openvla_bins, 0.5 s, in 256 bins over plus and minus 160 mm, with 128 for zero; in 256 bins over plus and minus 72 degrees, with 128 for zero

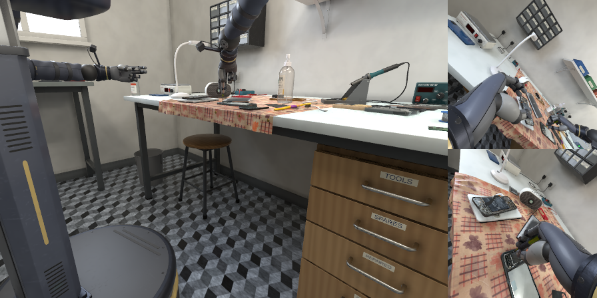R -3 -245 948, -1 90 43, -4 -43 90, 2, tips 15 39 124, 24 58 126, 6 54 124, -10 43 56, -22 41 51. L -383 -367 1047, 97 7 -23, -24 28 -93, 35, tips 15 -22 124, 24 -72 125, 6 -72 125, -10 -40 66, -22 -39 59. Base. Camera 856, 0 -96 -29

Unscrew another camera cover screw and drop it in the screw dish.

128 128 128 128 128 128 0 128 128 128 128 127 128 128 128 128 128 128 128 128 128 128 128 128 128 128 128 128 92 128 128 128 128 128 128 128 128 128 128 128 128 128 128 128 128 128 128
